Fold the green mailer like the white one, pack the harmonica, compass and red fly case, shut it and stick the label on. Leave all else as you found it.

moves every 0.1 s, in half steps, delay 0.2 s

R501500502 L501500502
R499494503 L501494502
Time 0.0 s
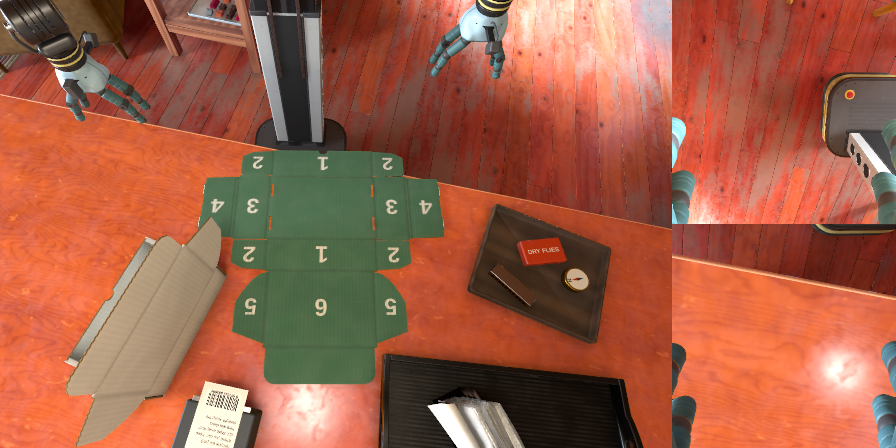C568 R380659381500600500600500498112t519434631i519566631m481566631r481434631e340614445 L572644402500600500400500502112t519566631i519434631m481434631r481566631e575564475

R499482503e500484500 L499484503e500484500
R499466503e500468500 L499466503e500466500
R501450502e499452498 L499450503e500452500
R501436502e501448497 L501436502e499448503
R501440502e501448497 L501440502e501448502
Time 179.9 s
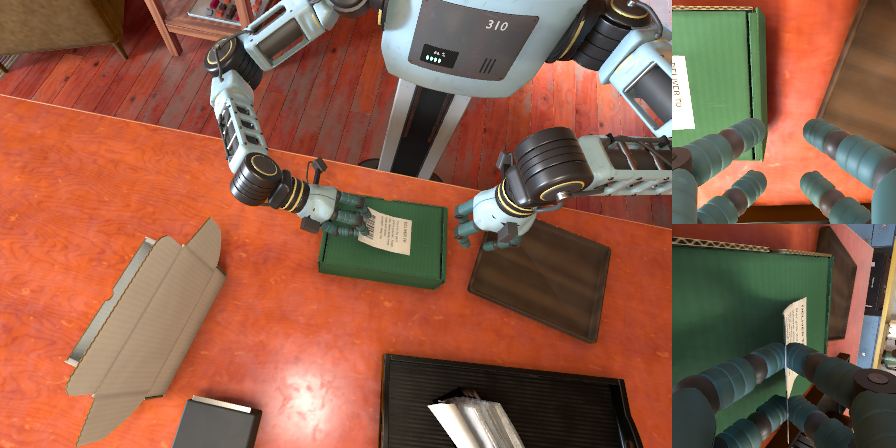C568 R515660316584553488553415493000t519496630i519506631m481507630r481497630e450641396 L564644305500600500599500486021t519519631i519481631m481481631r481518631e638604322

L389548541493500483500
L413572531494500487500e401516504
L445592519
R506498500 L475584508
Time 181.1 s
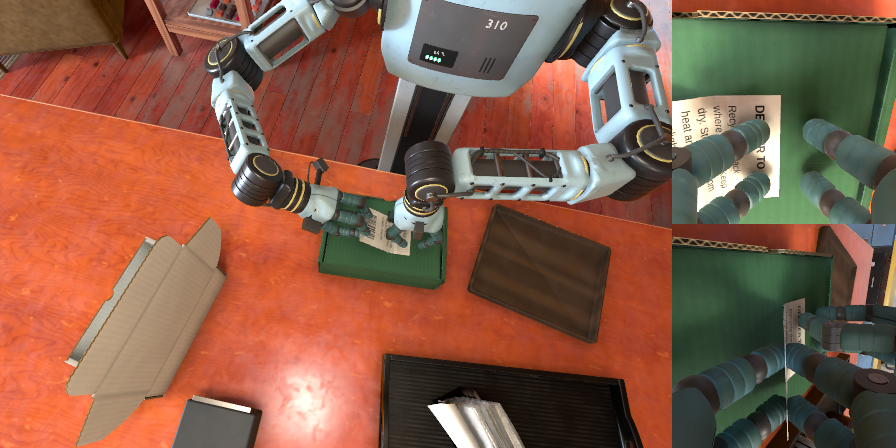C568 R516660316584553488553415493000t519496630i519506631m481507630r481496630e450641395 L541665312511599495599489487018t519519631i519484629m481484630r481518631e612610321

Li500494503m500494503
Rt500507496i500488494m500489494r500511494 Li500493503
Rt500499500i500499500m500499500r500499500 Lm500493503
Rt500498500i500502500m500502500r500498500 Li500492503m500493503
Rt500496500i500504500m500504500r500496500 Li500492504m500492504
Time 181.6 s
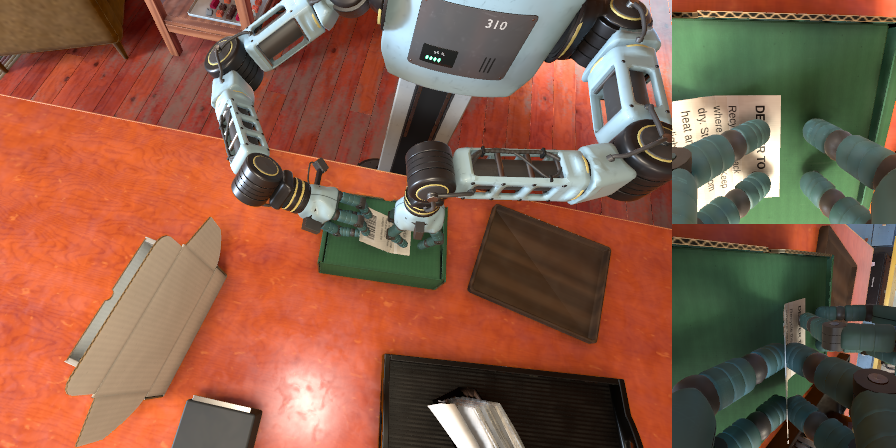C568 R516660316584553488553415493000t519495630i519506631m481507630r481496630e450642395 L541665312510599495599489487019t519519631i519484630m481484630r481518631e612610321

Rt500490500i500509500m500510500r500490500 Li500491504
Rt500489500r500488500 Li500490504m500491504
Rt500490500m500504501r500488500 Lm500491503
Rt500493500r500491500 Lm500491503
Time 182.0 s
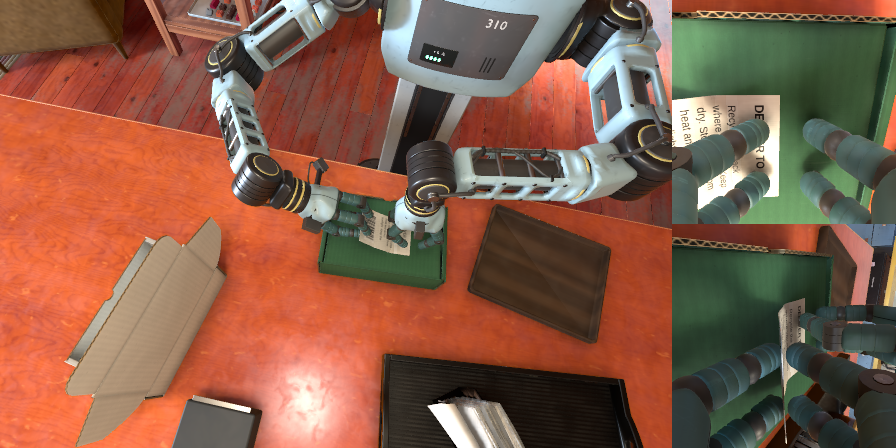C568 R516660316584553488553415493008t518488631i519512631m481514630r481489631e450642395 L541665312510599495599489487019t519519631i519483630m481483631r481518631e612610321

R498500501 Li500490504m500491503
R490500501501500502500t500503499i500493497m500495498r500506498 Li500489504m500490503
R484500503501500504500t500511497i500484494m500486494r500518494
R478500503t500517494i500477489m500479490r500526490 Li500489503m500490503
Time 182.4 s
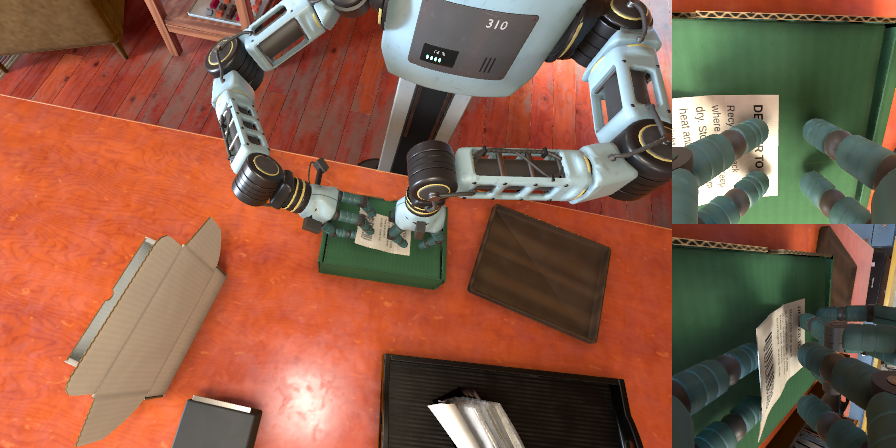C568 R516660316584553488553415493020t518480631i519516631m481516631r481479631e450642395 L541665312510599495599489487020t519519631i519483631m481483631r481518631e612610321

R474498504r500522490 Li500489503
R470496503501502504500t500508498i500491497m500492497r500512496
R470496503t500504499i500497499m500497499r500506498 Li500493502
R467494502500500506500t500501501i500499501m500500501r500502500 Li500495502m500497501
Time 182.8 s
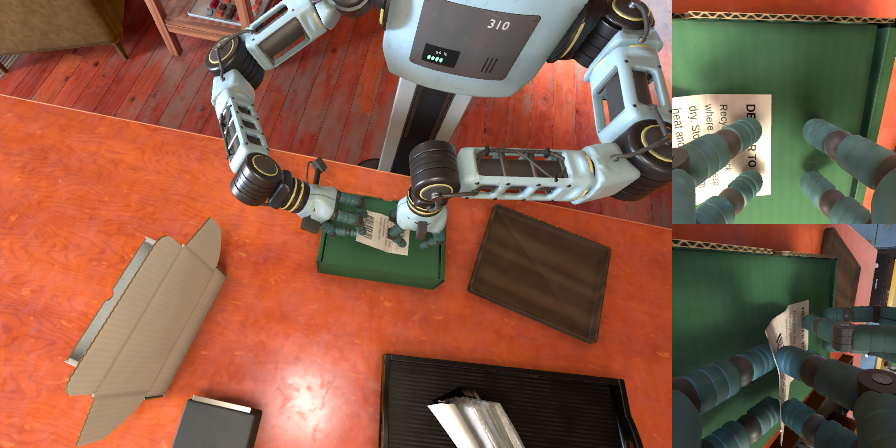C568 R514660317583554489554416493000t518489628i519503626m481504626r481492628e449641396 L541664312509599495599490487025t519519631i519477632m481477632r481518631e612610321

R457492503500500508500t500499500i500501501m500502501r500499500 Li500498502m500500501
R439486506501500510500t500498500i500503501m500504501r500498500 Li500500501m500503500
R415472510501502510500i500505502m500505502 Li500505501m500506500
R389450513501502510500t501502500i500502502m500502502r500502499e477456520 Li500512500m500507499
